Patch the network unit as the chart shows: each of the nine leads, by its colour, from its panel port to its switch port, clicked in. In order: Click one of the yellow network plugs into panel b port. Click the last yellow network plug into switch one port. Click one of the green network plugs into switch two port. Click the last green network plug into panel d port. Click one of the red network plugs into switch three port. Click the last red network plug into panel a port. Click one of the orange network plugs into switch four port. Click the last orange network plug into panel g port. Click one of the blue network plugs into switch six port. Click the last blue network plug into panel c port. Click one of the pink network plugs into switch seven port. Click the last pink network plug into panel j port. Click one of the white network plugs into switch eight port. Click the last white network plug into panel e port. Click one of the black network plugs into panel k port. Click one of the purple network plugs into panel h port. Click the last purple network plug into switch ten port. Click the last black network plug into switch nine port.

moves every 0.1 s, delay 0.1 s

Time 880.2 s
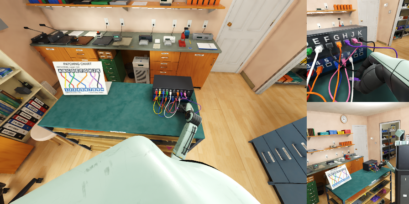C552 R554683375454578543572504570004t520540649i521574650m508553589r487548579e520665256 E559552

Rt500501500i500499500
Rt500506498i501494498m500500499r500501499
Rt500510497i501490497m500500496r500500497
Rr500500496
Rm500500496
Rm500500496r500500497
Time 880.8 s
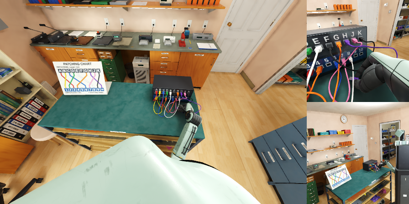C552 R554683375454578543572504570000t520543649i521571650m508553586r487548576e520665256 E559552

Rm500500496r500500497
hold
Rm500500496r500501497
Rt501512496i502488496r500501497
Rt501514496i502487496m500500497r500501497
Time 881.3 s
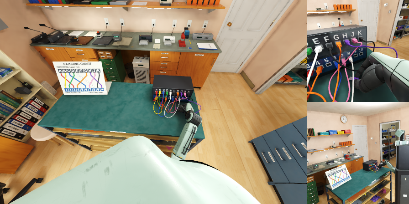C552 R554683375454578543572504570000t520543649i521571650m508553580r487549572e520665256 E559552

Rm500501497r500501497
Rr500501498
Rr500502499
Rr500502499
hold
R500500498
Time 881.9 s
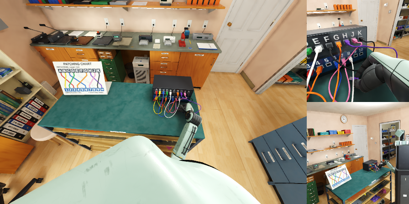C552 R554683375454578543572504570000t520543649i521571650m508554576r487552567e520665256 E559552

R502497495
R505495491t501512496i502488496
R508495486t500508498i501492498
R509495482t500507498i501493498m500500501r500499501
R509493482r500499502
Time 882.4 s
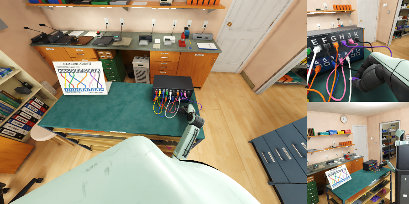C552 R557681370454578543572504570001t519543649i521571650m508554576r487552567e520666254 E559552

R509492485m500499502
R508493488
R506495491
hold
Rr500500501
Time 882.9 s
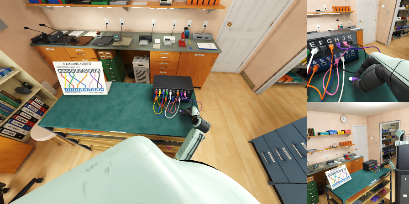C552 R561677363454578543572504570000t519543649i521571650m509553578r487551569e519666251 E559552

hold
hold
R501499499499502500500
R502497498499505501500
R502495497498509502500
R502495496497511502500
